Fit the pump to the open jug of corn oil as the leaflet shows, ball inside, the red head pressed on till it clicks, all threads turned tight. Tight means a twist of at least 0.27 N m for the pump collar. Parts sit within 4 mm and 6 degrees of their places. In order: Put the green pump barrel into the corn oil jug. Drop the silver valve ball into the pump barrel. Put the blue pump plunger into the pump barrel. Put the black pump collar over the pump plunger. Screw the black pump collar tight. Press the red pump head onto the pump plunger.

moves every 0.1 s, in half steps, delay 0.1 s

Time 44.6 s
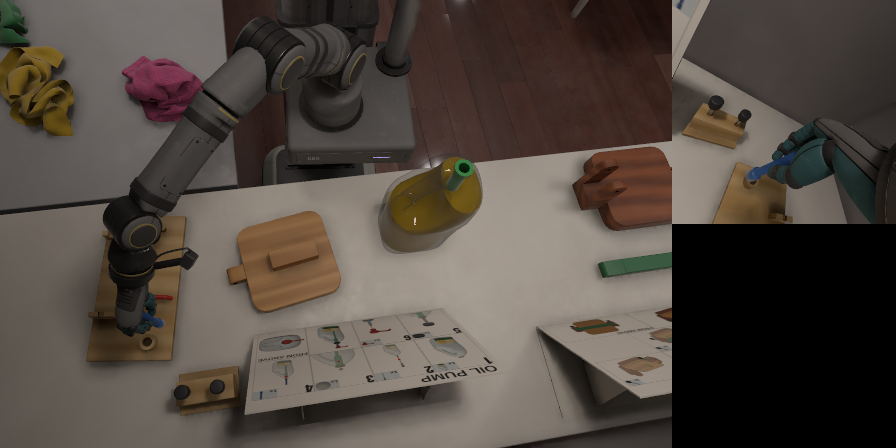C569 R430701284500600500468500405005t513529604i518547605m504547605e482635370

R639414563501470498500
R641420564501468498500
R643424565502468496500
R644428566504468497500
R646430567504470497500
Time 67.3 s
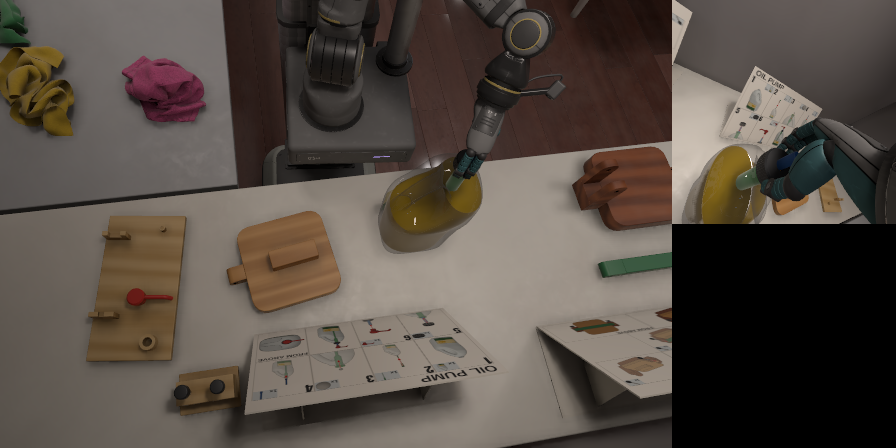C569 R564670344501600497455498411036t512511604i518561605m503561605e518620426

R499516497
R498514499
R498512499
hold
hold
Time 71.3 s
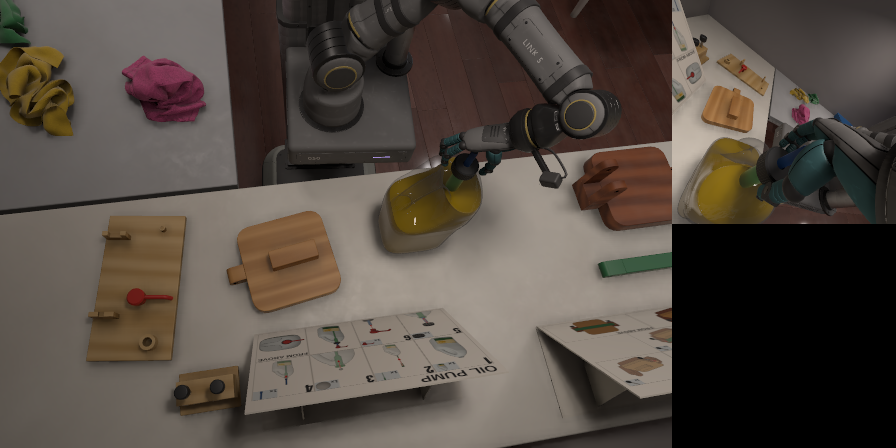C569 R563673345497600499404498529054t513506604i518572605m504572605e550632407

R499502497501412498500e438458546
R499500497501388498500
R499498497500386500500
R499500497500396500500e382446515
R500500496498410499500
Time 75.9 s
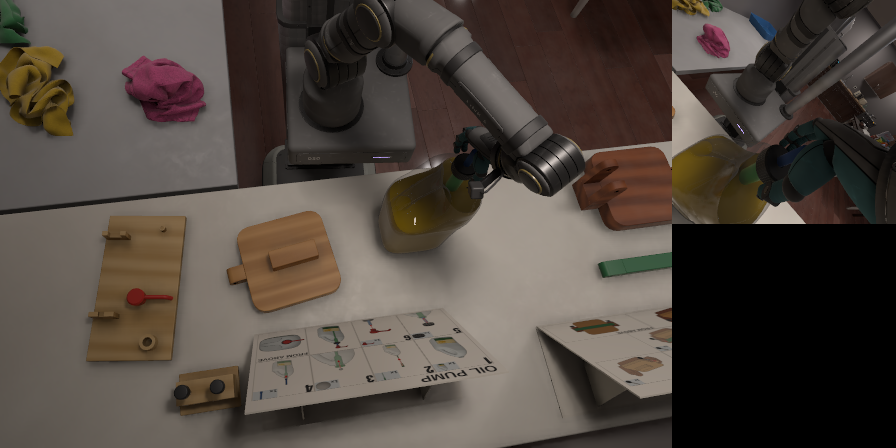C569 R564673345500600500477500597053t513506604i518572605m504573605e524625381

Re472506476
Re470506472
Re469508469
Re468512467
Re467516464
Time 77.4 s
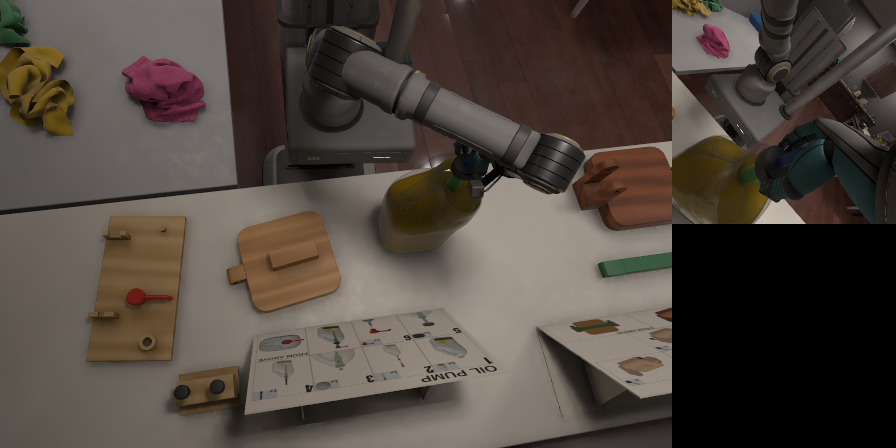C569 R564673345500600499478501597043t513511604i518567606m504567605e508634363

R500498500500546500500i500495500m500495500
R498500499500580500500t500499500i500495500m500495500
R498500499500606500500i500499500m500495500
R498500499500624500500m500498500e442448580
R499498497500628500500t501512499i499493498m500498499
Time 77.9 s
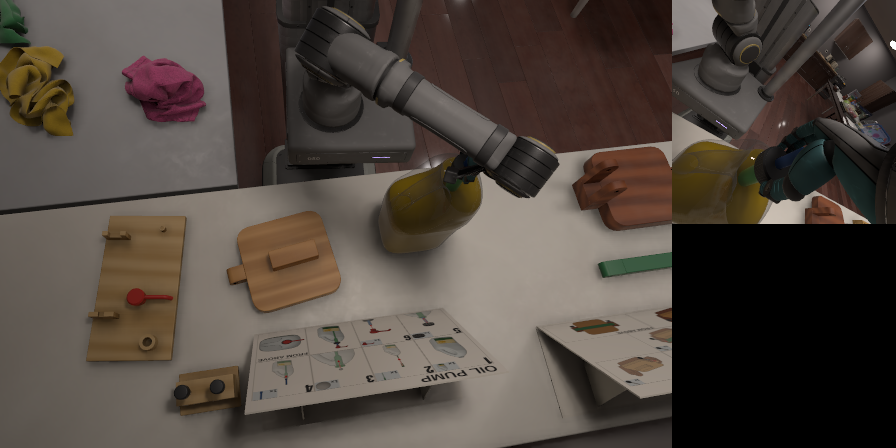C569 R564673345500600500521500598040t512509605i518563606m504561605e503630368

R499498497500622500500t503523496i499486497m500495498
R498498499500612500500t504530493i499482495m500491497e493448621
R498500499500606500500e486464609
R498502499500604500500t505529493i499481495m500489497e456484583
R498502499500606500500m500490497
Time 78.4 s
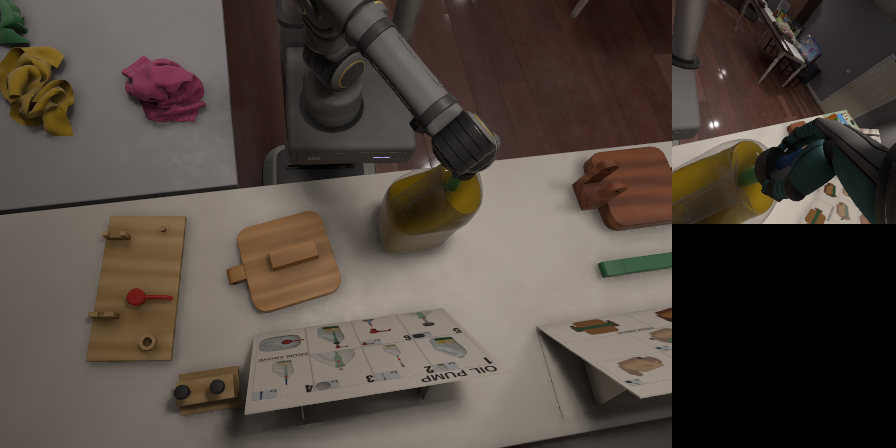C569 R564673345499600499581501559036t510512604i518561605m504561605e497620389

R498500499500612500500
R497500501500620500500
R497500501500628500500e441512570
R497500501499630502500e455512562
R496500503499626502500e458516534
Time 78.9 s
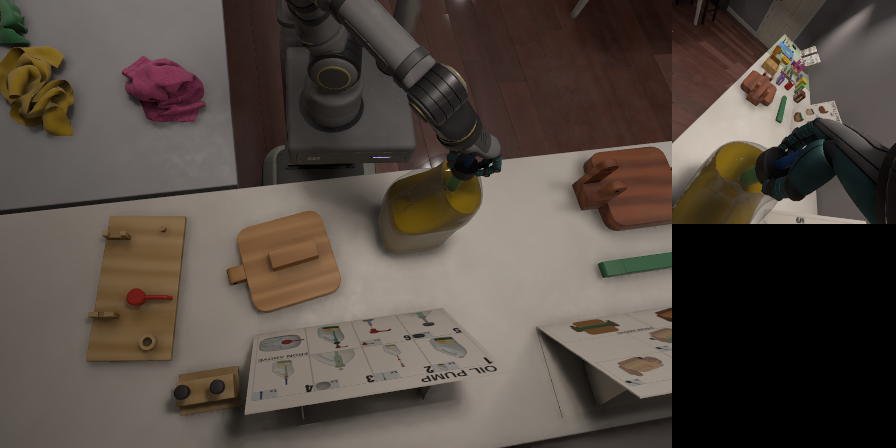C569 R564673344499600501597502475036t510512604i517561605m503561605e486620403

R496502503497620501500e465516501
R496500503497616501500e476512473
R497500501496616500500e500502459
R498500499496602500500e519494465
R500500500496576500500
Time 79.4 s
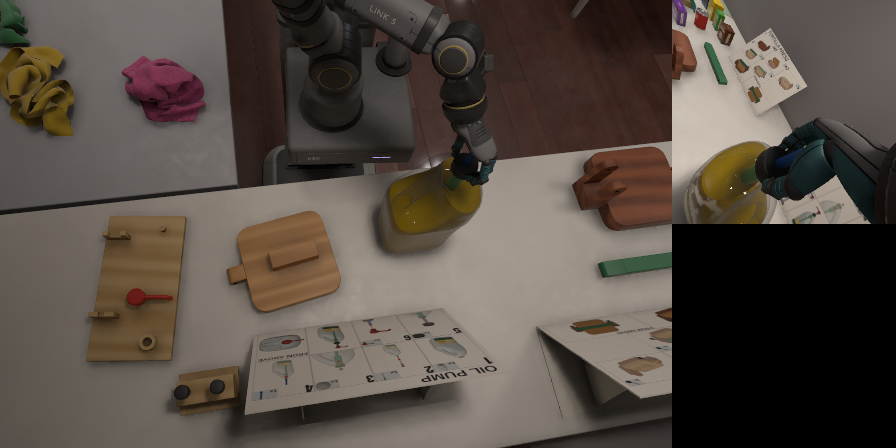C569 R564673345499600502548502412036t511513604i517562606m503561605e480623404

R499500502498546499500
hold
hold
hold
hold
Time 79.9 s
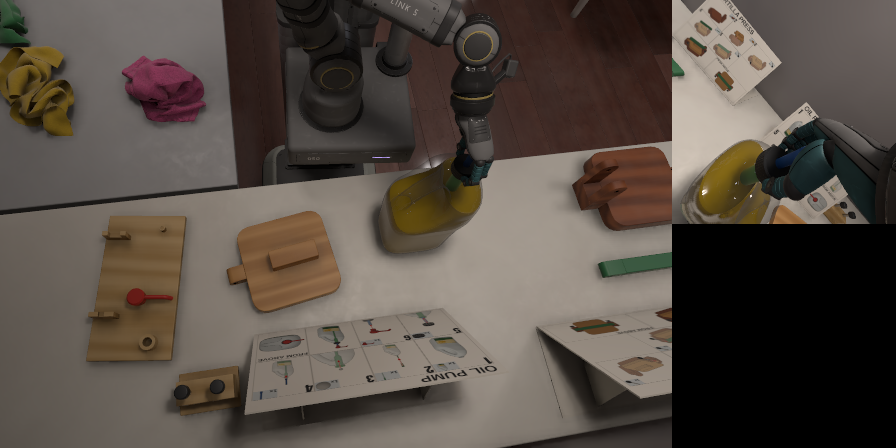C569 R564673344500600500522500403036t511513604i517562606m503561605e484621402

R500500500500500500500t506527493i500479494
hold
hold
hold
Rt504524494i499483495m500491497
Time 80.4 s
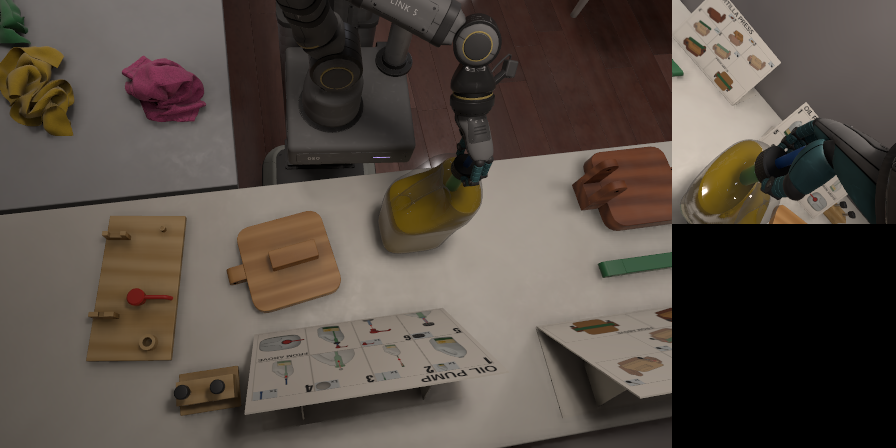C569 R564673344500600500522500403036t512513604i519562606m503561605e484621402

Rt502510499i499493499m500496499
Rt500499500i500501500m500501500
Rt500499500i500501500
Rt500499500i500502500m500502500
Rt500498500i500502500m500502500
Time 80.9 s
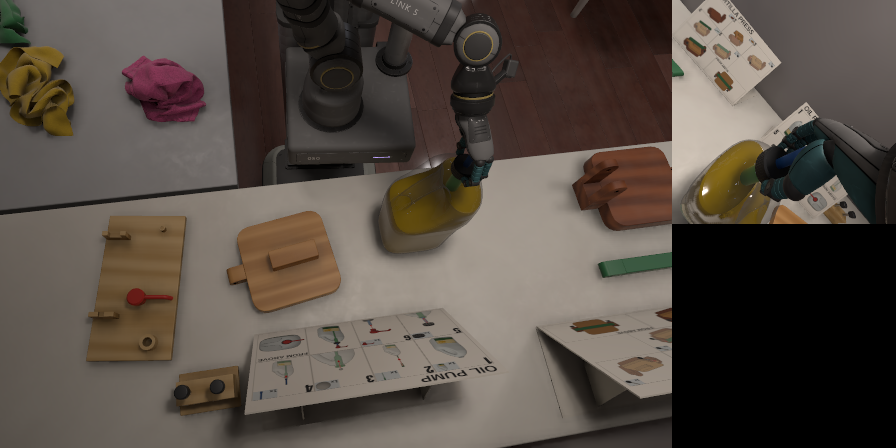C569 R564673344500600500522500403039t512511605i518564606m503562605e484621402

Rt501496500i500504500m500505500
R498498499t501493500i500509500m500510500
Rt501496500i500507500m500508500
hold
R498500499500498500500t500501500
R500500500500482500500e482510483
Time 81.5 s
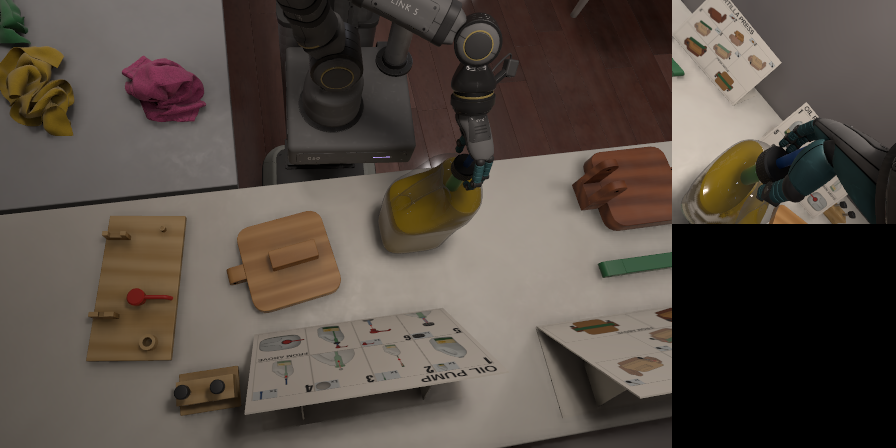C569 R564673345500600500522500403054t512505605i518572606m503572605e484621402

R500500500500458500500e456526460
R500500500502422501500i499500500e427552426
R500500500502392501500
R502502501502370501500
R503502499500360500500
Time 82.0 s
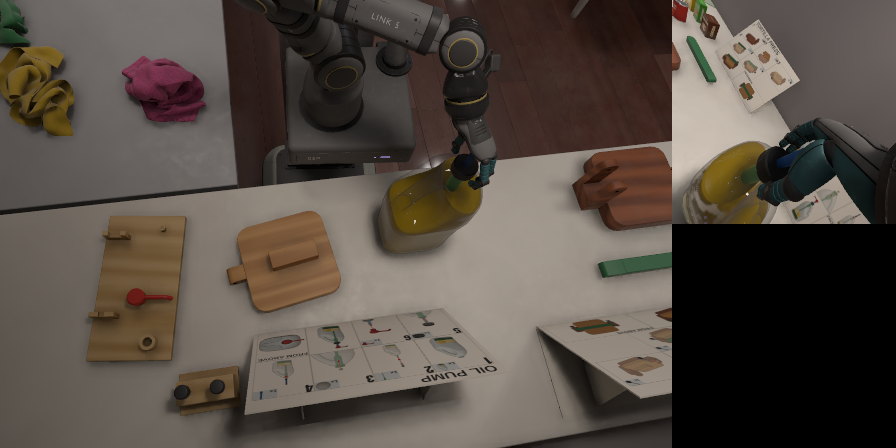C569 R564673345499600501553501415053t512506605i518573606m503573605e475627393

R503502499501356498500
R501502498501354498500
R500502500501354498500
R500502500501352498500
R502502501500354500500
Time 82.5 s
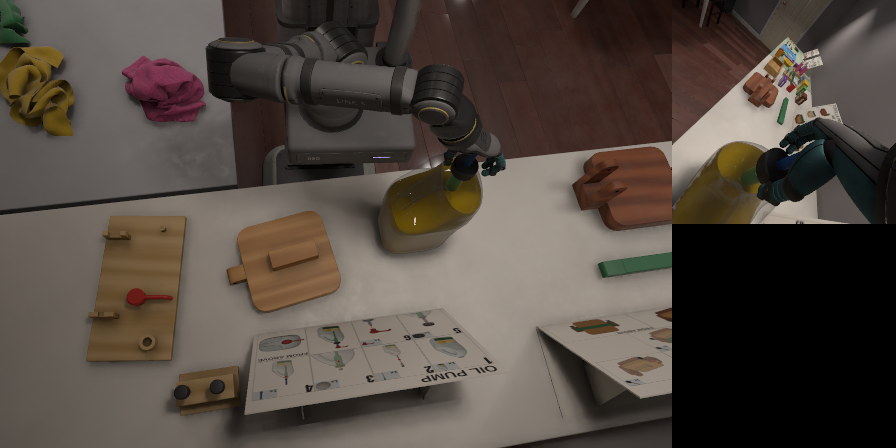C569 R564673345499600500600501497053t512506605i517572606m503573605e468649367

R500502500500354500500
R499500502500354500500
R497500501502354501500e623506451
R497498501502366501500e610472478
R497498501502380501500e594450499
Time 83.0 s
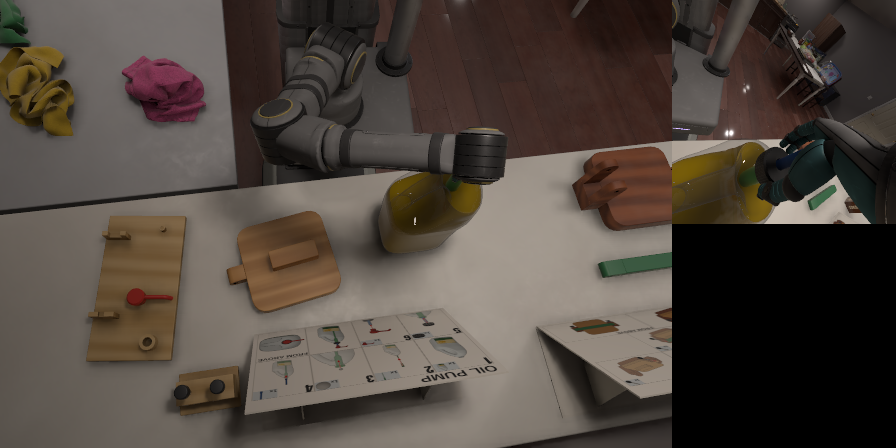C569 R565674345499600500556500583053t512506605i517572606m503573605e488660349

R497496501500400500500e574424523
R497494501500426500500e554416539
R497494501500452500500e536420543
R498496499498474499500
hold
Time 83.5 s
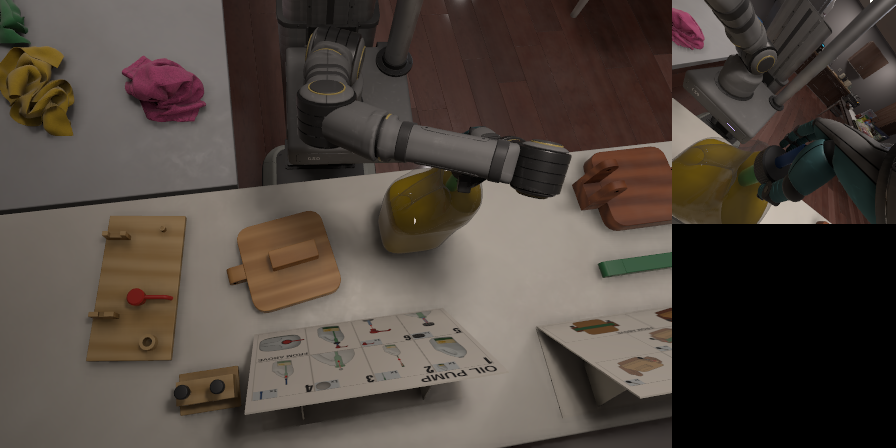C569 R565674346499600501492499600053t512506605i517572606m503573605e503647353

R498498499
R498498499500500500500
hold
Rt500501500i500501500m501499500
Rt500505500i500497500m501495500
Rm500495500
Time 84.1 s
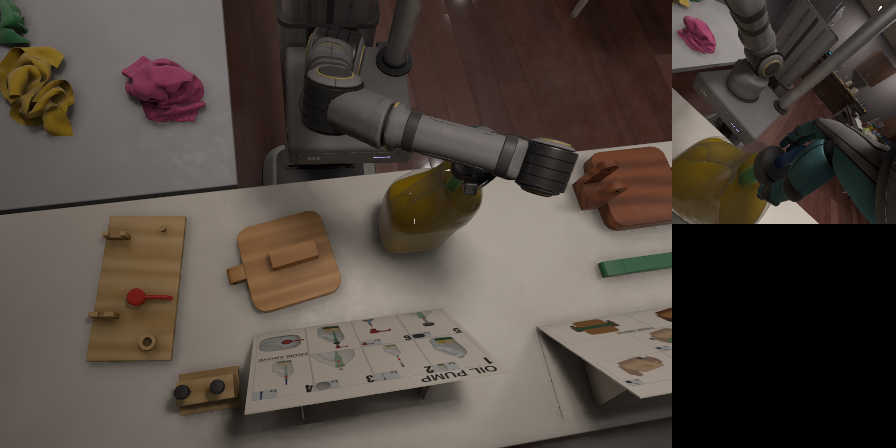C569 R565673345499600500487500599053t512506605i517573606m503573605e504644354

Rm500495500
Rt500499500i500496500m500495500
Ri500496500m500495500
Ri500496500m500495500
Ri500495500m500495500
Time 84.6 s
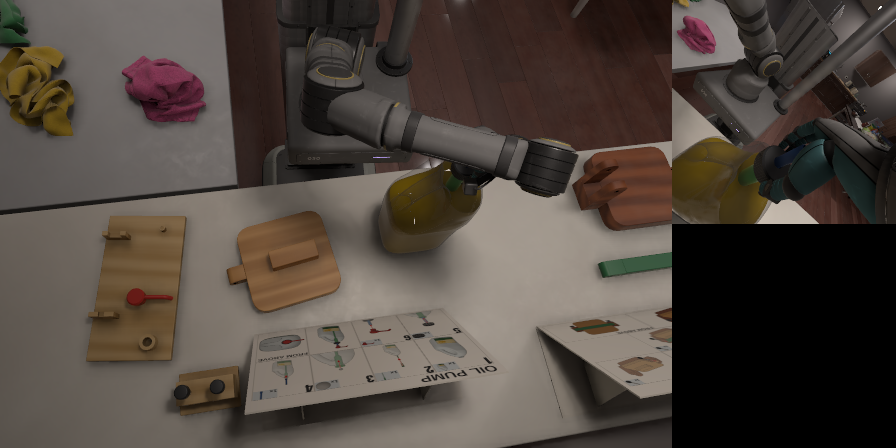C569 R565673345499600500488500599045t512509605i517568606m504565605e504644354

Ri500495500m500495500
Ri500494500m500495500
Rt500501500i500498500m500499500
Rt501511499i500493498m500497498
Rt502521497i500487497m500494498
Rt502528494i500482495m500490497
Rm500491497
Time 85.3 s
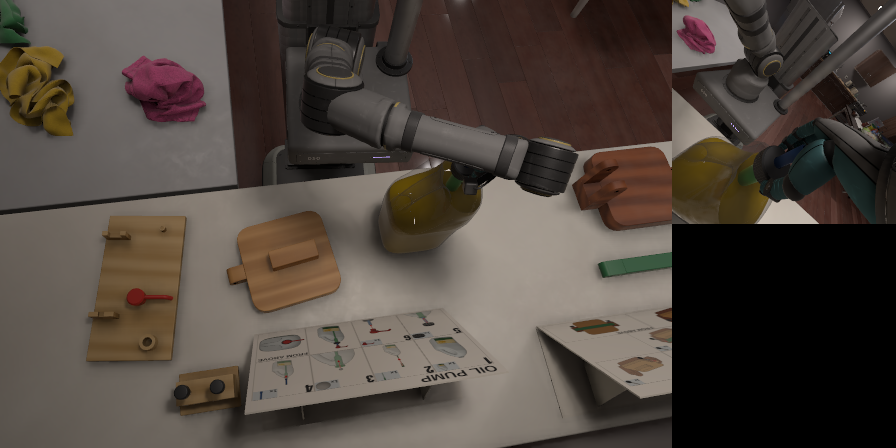C569 R565673346499600500488500599037t512511604i517562605m503560605e504644354

R498500499500514500500t503528493i499479494m500489496
R498500499500534500500
R498500499500568500500m501489497
R498500499500598500500m501490497
R499498497500618500500
R497498496500628500500
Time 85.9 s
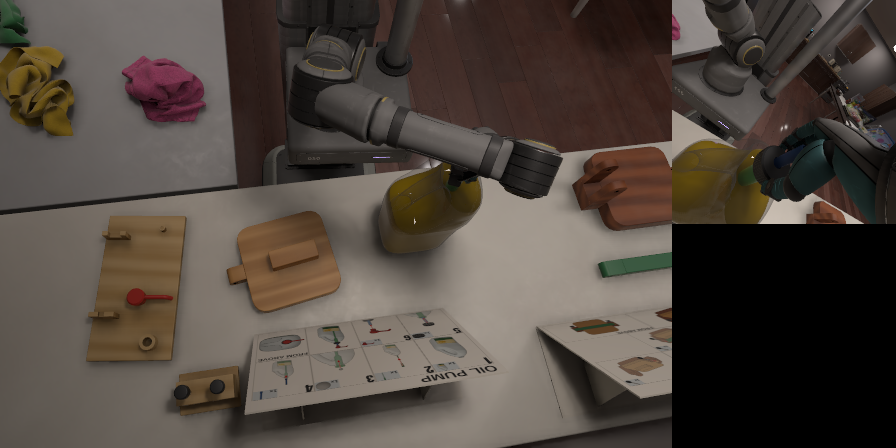C569 R565673345499600500516500599035t511511604i517561605m503558605e498642357

R497498496500632500500
R496500498500634500500
R496498498500634500500
R496500498500634500500t507529493i500481494
R496500498500634500500
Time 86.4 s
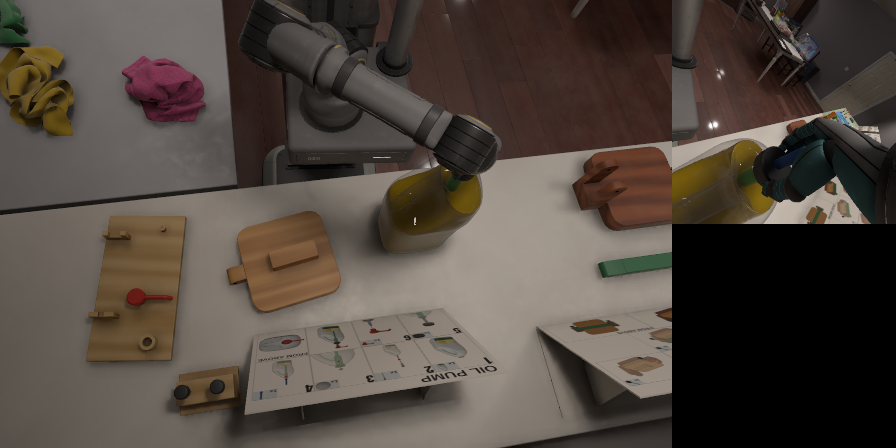C569 R565673345499600500582501557035t509511604i517560605m503558605e482631376

R496500500500634500500
R496500500500634500500e504470630
R496502500500634500500e508482605
R496502503500630500500e506492567
R496502503500626500500e499498522
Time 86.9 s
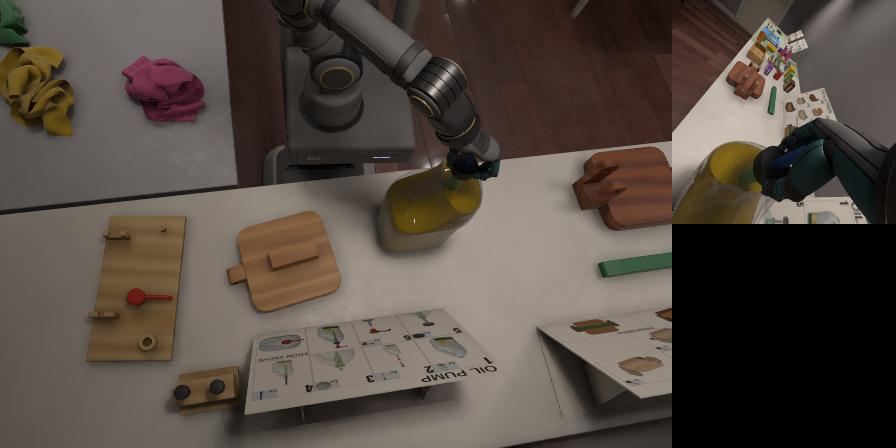C569 R564674344499600501592501461035t510511604i518561605m503558605e480623402

R496500503498626499500t508529493e504498484
R497500501497628501500e525492466
R499500502497632501500e555482466
R501500503497634501500e582476467
R501500503497634501500e600474471
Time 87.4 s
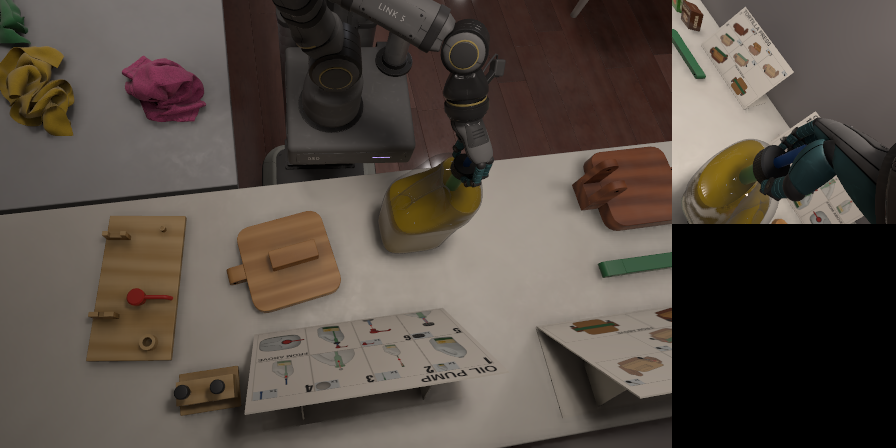C569 R563674344500600502529502404035t512511604i518561605m503558605e483622402

R502500505497634501500e616476479
R502500505496634503500e635478503
R503498504496634503500
R503498504496634503500
R503498504497634501500
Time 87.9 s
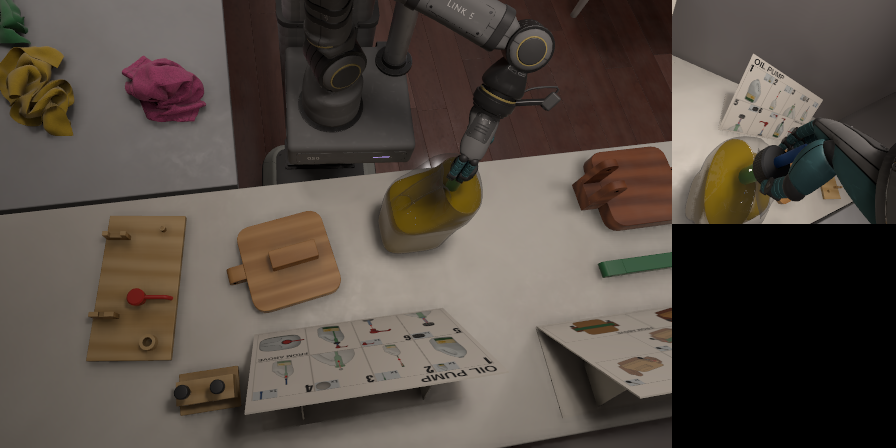C569 R563674344500600501441501419035t512511604i518561605m503558605e505617399

R505498503498634499500e673540547
R506498501498634499500
R504498500500622500500
R505498498500604500500e590546474
R504498497500574500500
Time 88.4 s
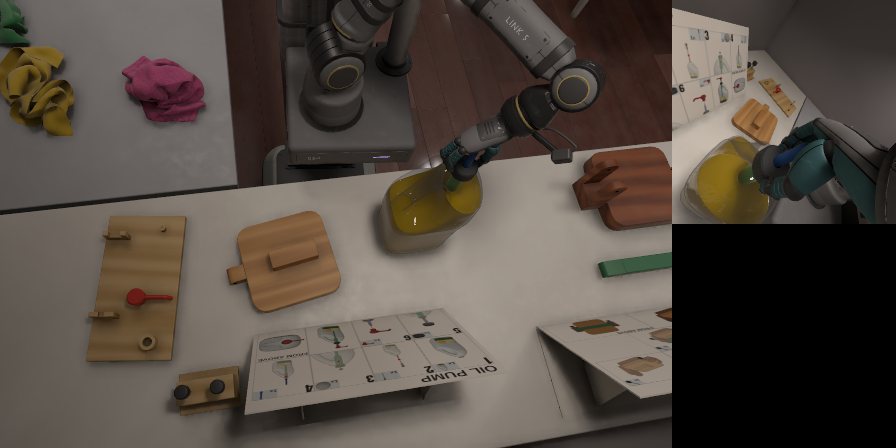C569 R563674346500600499400500497035t513511605i518561605m503558605e537623408

R502498496500544500500
hold
R497498496500508500500
hold
hold
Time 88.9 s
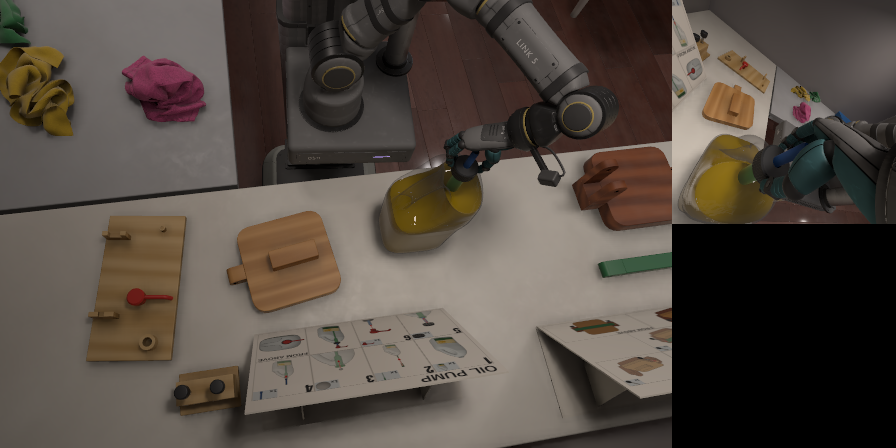C569 R564674346499600499405500530035t513511605i518561605m503558605e544628404

hold
R497500496
hold
hold
hold
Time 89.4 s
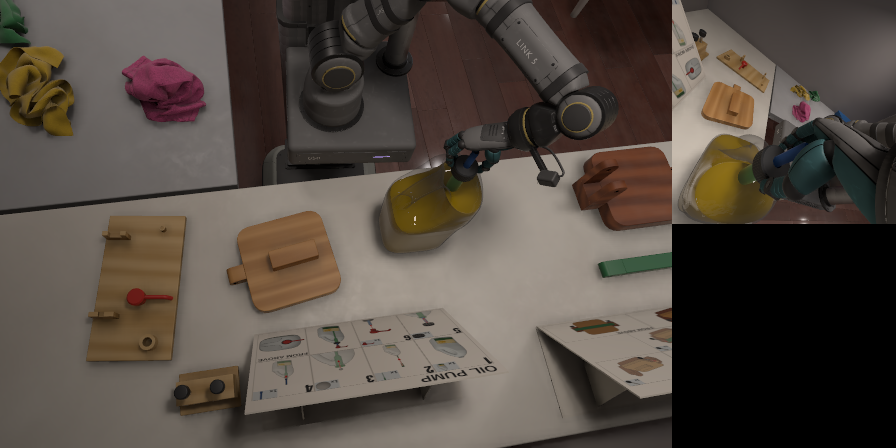C569 R564674346500600499405500531035t513511605i518561605m503557605e544627404

Rt502518497i499488497m500495498
Rt500503500i500498500m500499500
Rt500499500i500501500m500501500
Rt501499500i500501500m500501500
Rt501499500i500502500m500502500
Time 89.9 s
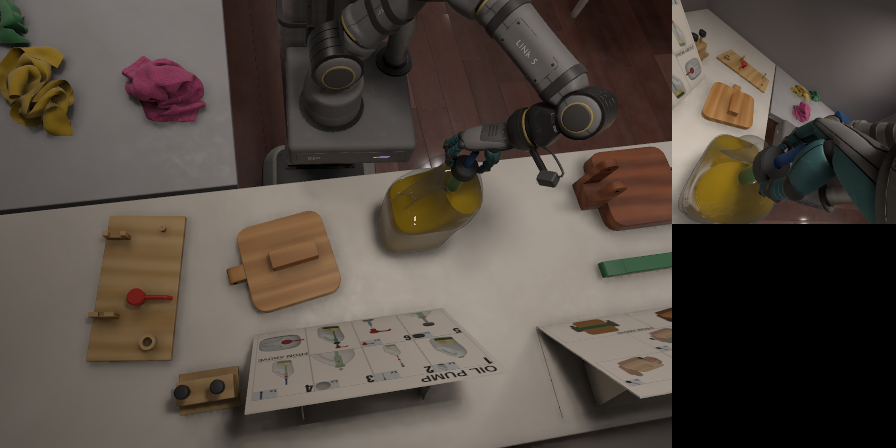C569 R564674346500600499405500531039t512509605i518563605m503559605e544627404

Rt501498500i500502500m500502500
Rt501494500i500507500m500511500
Rt500494500i500509500m501515500
Rt500498500i500507500m501512500
Rt500501500m500504500
R498498499500492500500
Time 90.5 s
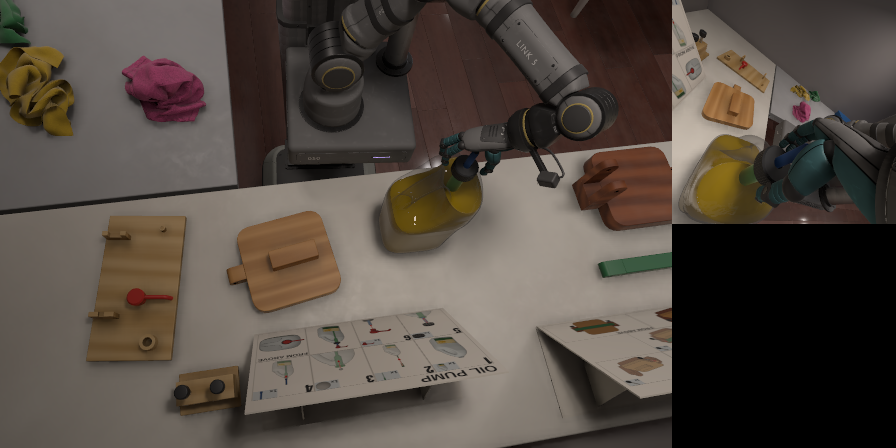C569 R564674345500600499405500531056t513504605i518572606m504573606e544628404

R496498498500472500500t500502500
R497496496500442500500
R496496495500406500500e426460526
R494498494500378500500
R496498495500362500500
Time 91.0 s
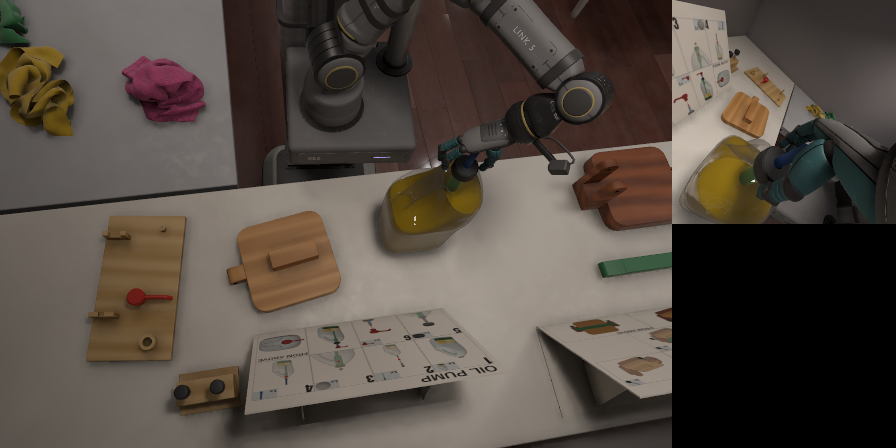C569 R564674345500600499400500498053t513506605i518572606m503572606e540625407

R497500494500356500500
R501502494502356501500e307478419
R502504492503354499500
R504500493501356498500e319532401
R503498495499356497500e329556408
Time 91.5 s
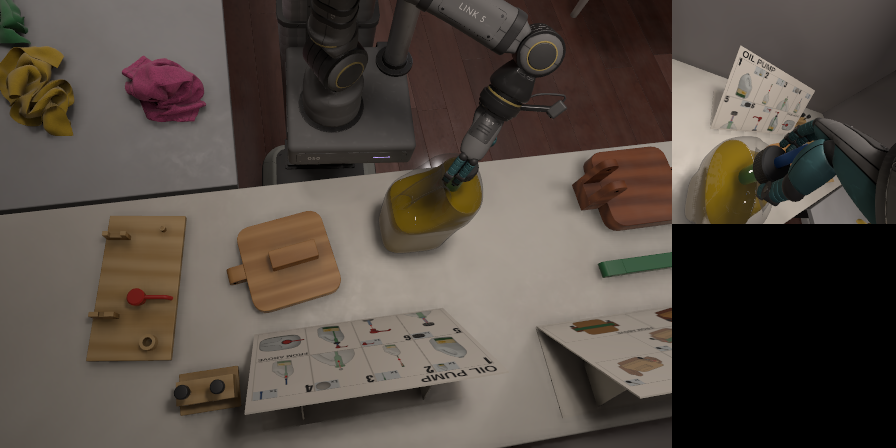C569 R563674344500600501447501415053t513506605i518572606m503572606e506617398

R502496496499356497500
R503498499499356497500
R501498498499356497500
R501498498499356497500
R501498498498356499500
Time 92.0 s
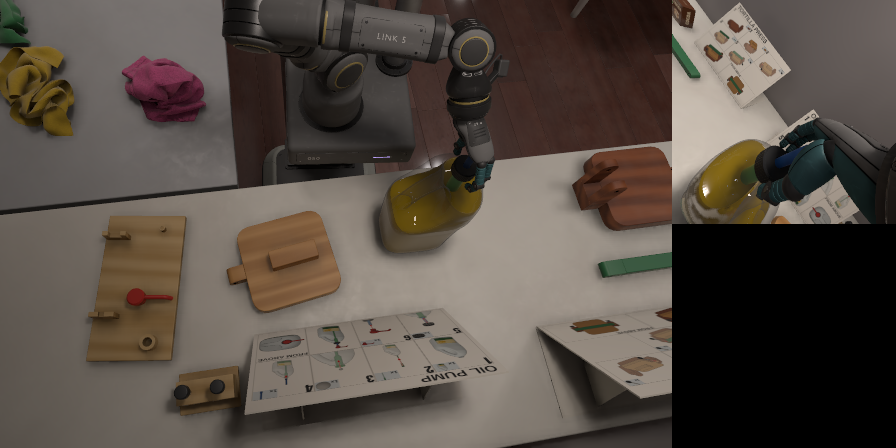C569 R564674344500600501543501410053t513506605i518572606m503572606e475632381

R503500499500354500500
R502500501500354500500
R502502501500354500500e530620400
R500502500501354498500
R500502500501356498500
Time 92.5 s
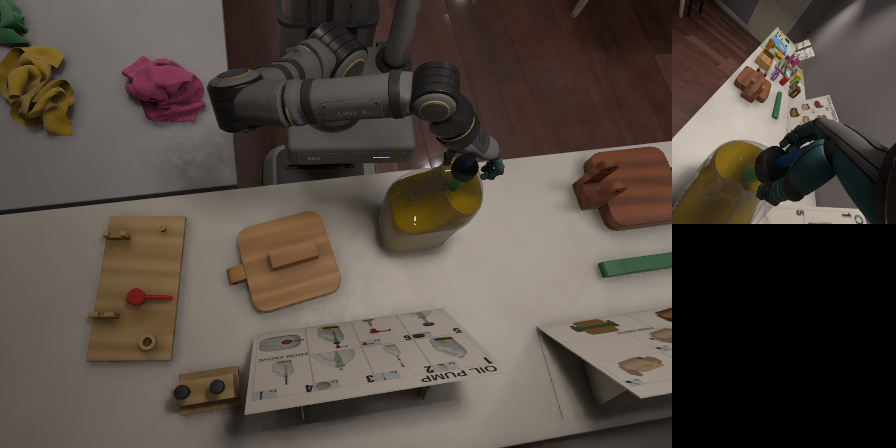C569 R564673344500600500599500487053t513506605i518572606m503572606e468657362

R500500500501362498500e592558427
R499500502498380499500e585524449
R499500502500412500500e561498472
R497498501500444500500
hold
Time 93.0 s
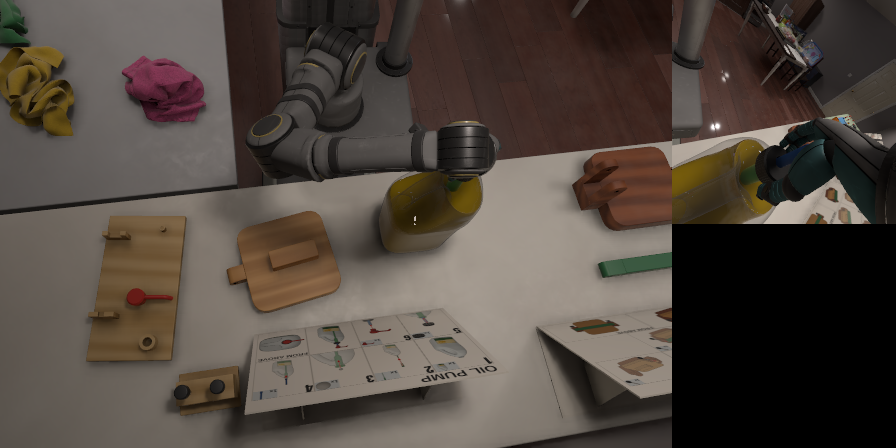C569 R565674344500600501576499565053t513506605i518572606m503572606e483668349

hold
hold
hold
R502500501t500501500i500499500m500498500
R504500502t500505500i500496500m500495500
hold
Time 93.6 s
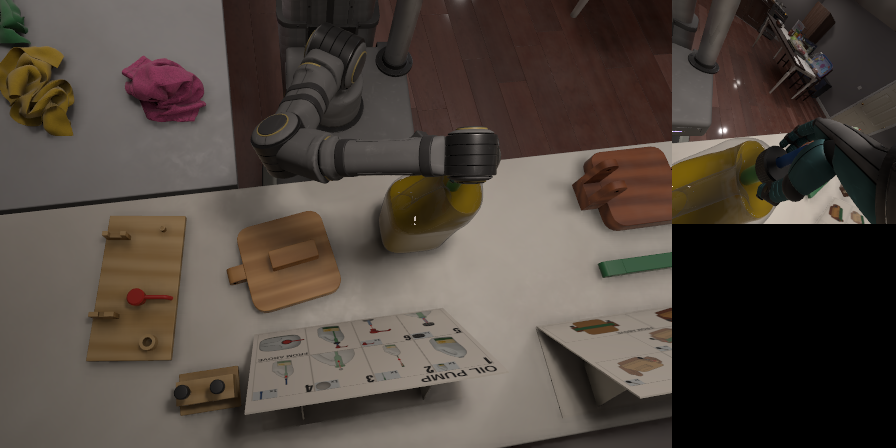C569 R565674345500600501571499570052t513506605i518572606m503572606e485667348

R502500501500504500500i500496500m500495500
R500500500500520500500t500499500i500495500m500494500
R498500499498544499500i500495500m500494500
R498500499498576499500i500495500m500494500e436486533
R498500499498604499500i500494500m500494500
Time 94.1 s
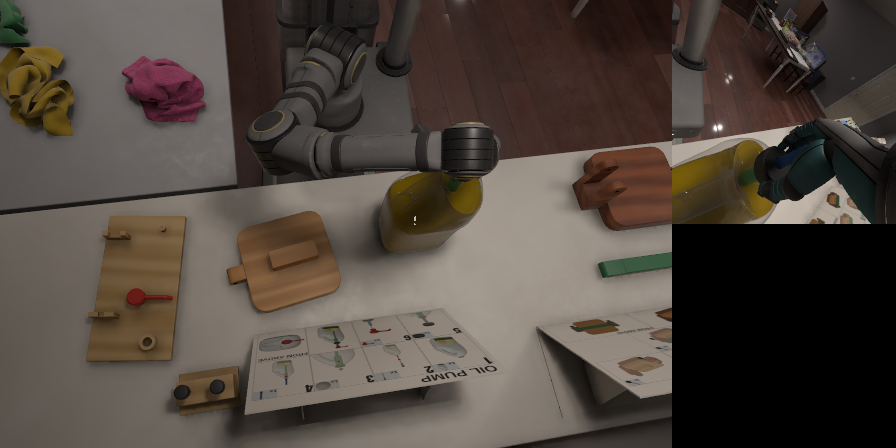C569 R565674345500600500580500560043t513508605i517565606m503563606e483666349

R498498499500622500500i500494500m500494500
R498498499501630498500t500501500i500499500m500499500e422430585
R497500496499632497500t500509499i500495498m500497498
R497500496499632497500t501520497i500489497m501493497
R497500496498634499500t502528494i499483495m501489496e491384612
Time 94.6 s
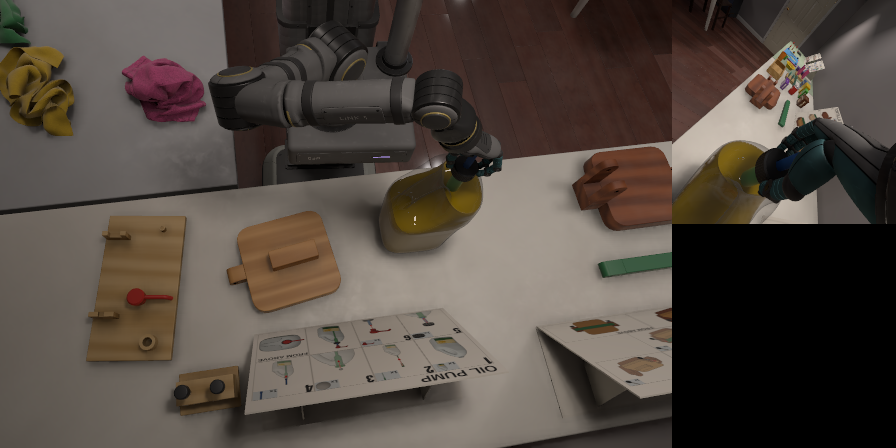C569 R565674345500600500598500481038t513510604i518561605m503561606e468656363

R496500498498634499500
R496500498498634499500t502527494i499481495m500487496
R496500498498634499500
R496500498498634499500m500486496e598402579
R497500501498634499500e612420554
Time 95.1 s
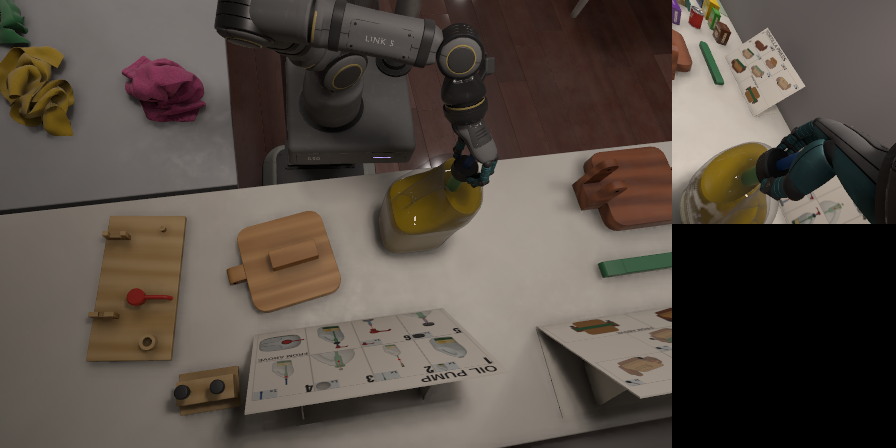C569 R565674344500600500545500411035t513512604i519560605m503561606e472632384

R497500501498634499500e622438535
R496500503497628501500
R498498504497604501500
R500498504497576501500
R500498504497554501500
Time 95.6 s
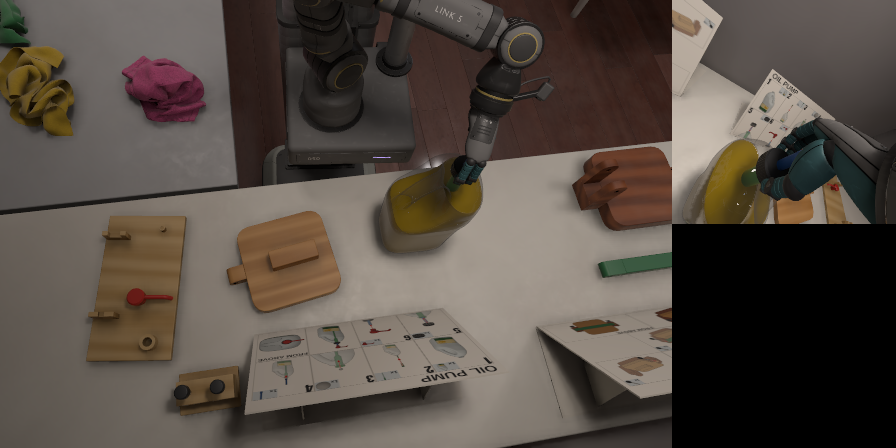C569 R565674344500600499463499407035t512512604i519560605m503561606e495619393

R500498504500542500500
R500498504500540500500
R500498504500538500500
R502500505500538500500
R502500505500538500500
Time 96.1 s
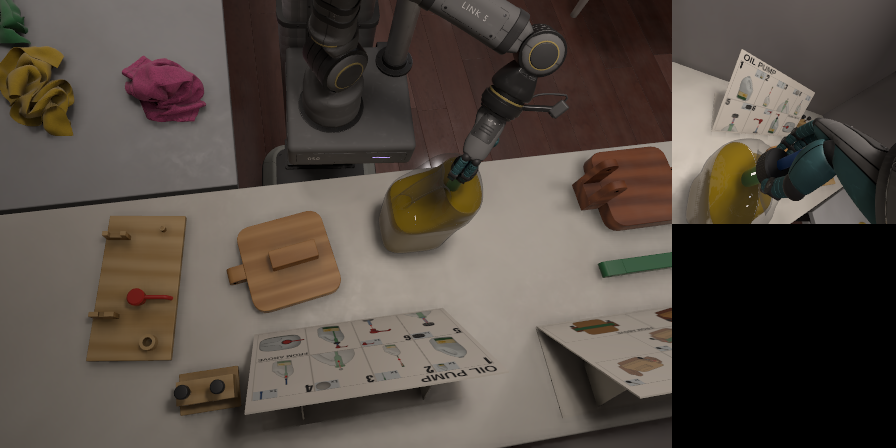C569 R564674344500600499437499422035t512512604i519560605m503561606e507617399

R502500505500538500500t504527493
R503500504500538500500
R503500504500536500500
R503498504500536500500
R503498504500536500500
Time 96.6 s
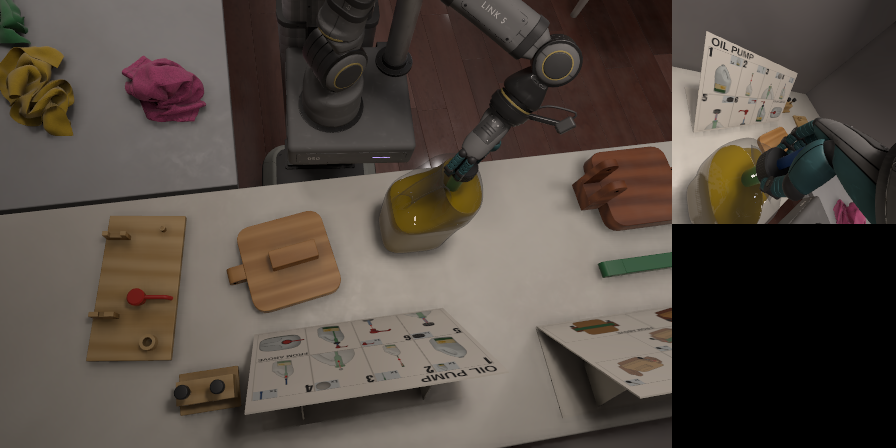C569 R564675344499600498419498441035t514513604i519561606m503561606e518617405

R503500504500538500500
R504500505501538498500
R504500505501538498500
R504500505501538498500e546516503
R504498505500536500500
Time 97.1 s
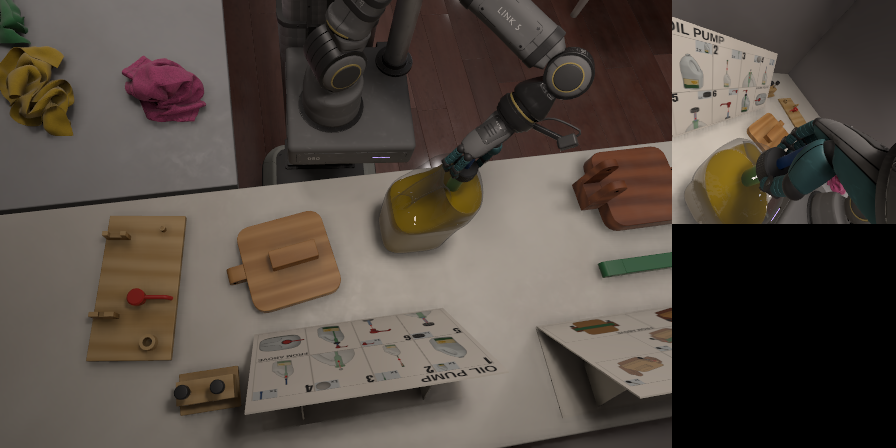C569 R564675344499600498407499464035t514513604i519561606m503561606e529620409

R505498503500536500500t501526494i498480494m501486495
R505500503502536501500
R504500502503538499500
R504500502501538498500
R505500503501538498500
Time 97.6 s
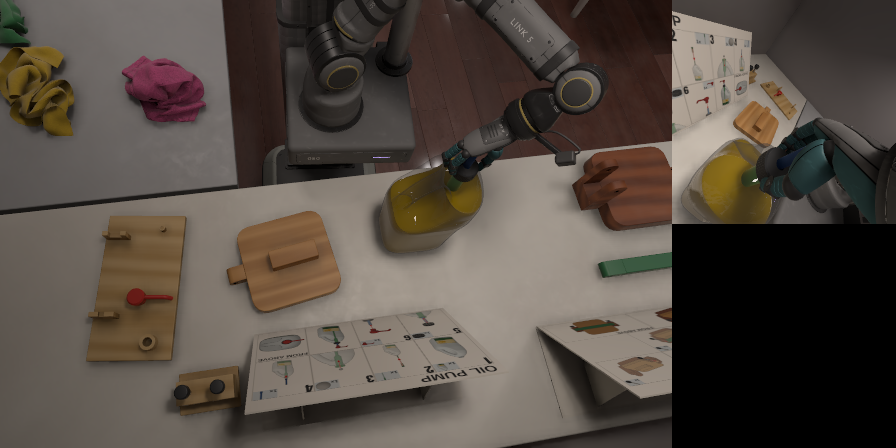C569 R564675344498600499401498489035t514513604i517561606m503561606e537624409

R504500505501538498500e528516486
R504500505501538498500
R504500505501536498500
R504500505500530500500
R504500505502522501500
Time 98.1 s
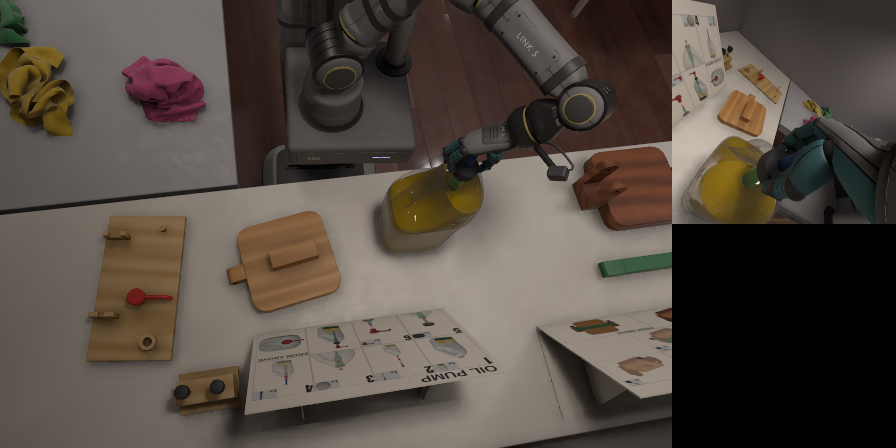C569 R564675344499600499401499515035t510512604i518560606m504561606e543627406

R505500503503516499500t507527494
R504500500501514498500
R504500497501514498500
R503498499500512500500
R503498499500510500500
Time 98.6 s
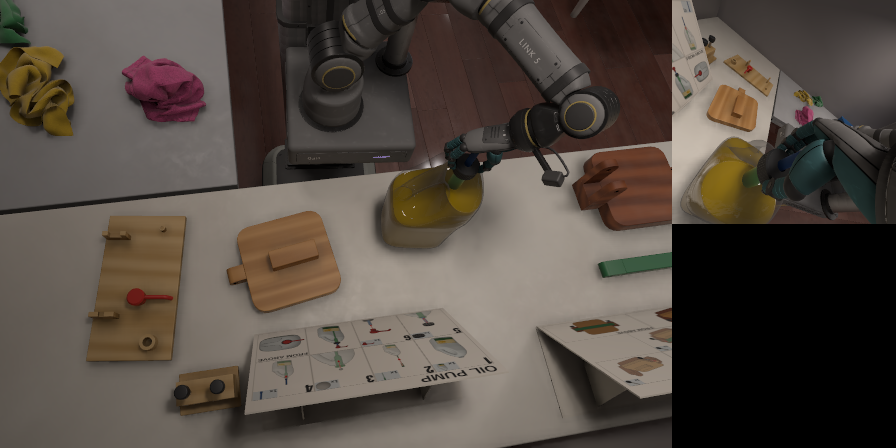C569 R564675345498600499404499526035t510512604i517560605m503561606e545628405

Rt508527493i499482494
R501500498501504498500
hold
R501498498501502498500
hold
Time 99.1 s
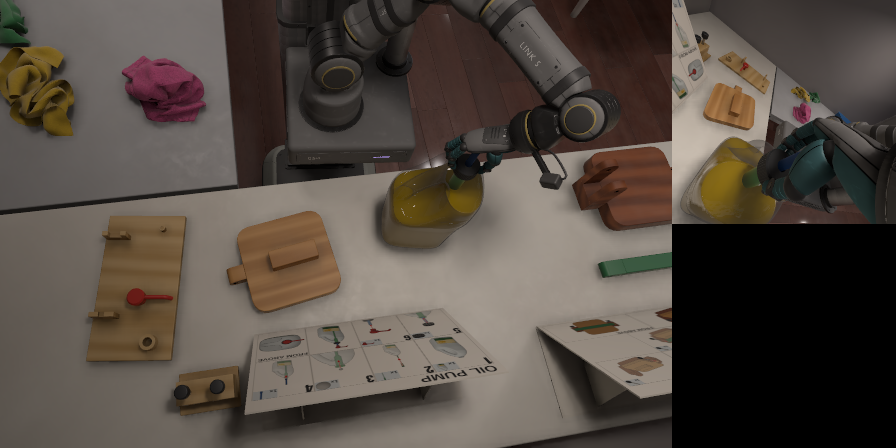C569 R564675345499600499405499530035t510512604i517560605m503561606e546629404

hold
Rt509527493
hold
hold
Rt504514498i500491498m500493498
